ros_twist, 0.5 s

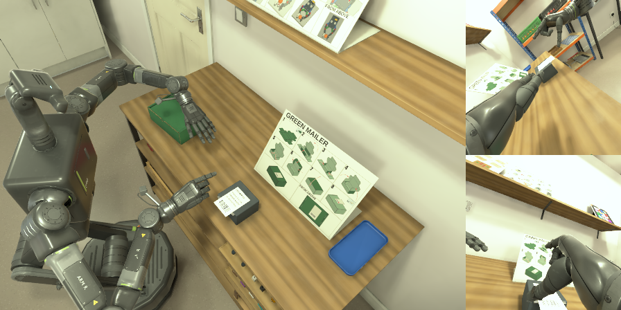R 477 -71 1001, 63 59 -51, 61 2 79, 71, tips 15 -12 123, 15 105 124, 6 44 74, -10 40 66, -22 39 59. L 464 222 936, 11 -23 -97, -42 87 -26, 30, tips 55 -104 74, 27 -143 97, 4 -154 102, -17 -145 97, -40 -123 85. Base. Camera 489 -711 1932, 9 63 -78, 99 -14 0

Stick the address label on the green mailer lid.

right_twist: {linear: {x: -0.001, y: 0.001, z: 0.000}, angular: {x: 0.00, y: 0.00, z: 0.00}}
right_gripper: {position: 0.071}
right_thumb: {thumb_x: 0.000, thumb_y: 0.000, thumb_z: 0.000}
right_index: {index_x: 0.000, index_y: 0.000, index_z: 0.000}
right_middle: {middle_x: 0.000, middle_y: 0.000, middle_z: 0.000}
right_ring: {ring_x: 0.000, ring_y: 0.000, ring_z: 0.000}
right_little: {little_x: 0.000, little_y: 0.000, little_z: 0.000}
left_twist: {linear: {x: -0.001, y: 0.001, z: 0.000}, angular: {x: 0.00, y: 0.00, z: 0.00}}
left_gripper: {position: 0.029}
left_thumb: {thumb_x: 0.000, thumb_y: 0.000, thumb_z: 0.000}
left_index: {index_x: 0.000, index_y: 0.000, index_z: 0.000}
left_middle: {middle_x: 0.000, middle_y: 0.000, middle_z: 0.000}
left_ring: {ring_x: 0.000, ring_y: 0.000, ring_z: 0.000}
left_little: {little_x: 0.000, little_y: 0.000, little_z: 0.000}
cmd_vel: {linear: {x: 0.016, y: -0.063}, angular: {z: -0.176}}
